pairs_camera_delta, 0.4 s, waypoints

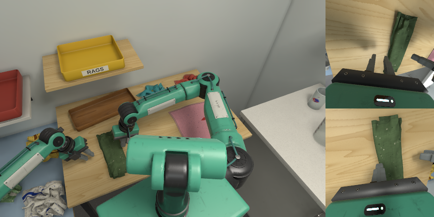R -186 167 1010, -23 71 67, -89 12 -43, 0. L -336 215 971, 38 49 78, 84 -54 -7, 24. Base. Camera 921, 1 -67 -74

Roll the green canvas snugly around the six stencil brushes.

R: position x=-51 y=+15 z=-16 rotation rx=+0.7 ry=+1.6 rz=-1.4 grip=+1 | L: position x=-1 y=+0 z=+0 rotation rx=+0.0 ry=+0.0 rz=+0.0 | base forward=+0 left=+0 turn_left=+0.0
